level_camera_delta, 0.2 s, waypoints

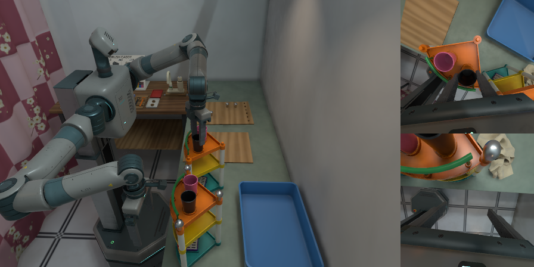R -212 775 546, 0 100 0, -14 0 -99, 128. L -26 699 926, -2 100 0, 54 1 -84, 53. Base. Camera 1031, -1 59 81, 100 2 0

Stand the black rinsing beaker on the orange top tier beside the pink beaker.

R500500500500500500500 L499497500500500500513 B500500500
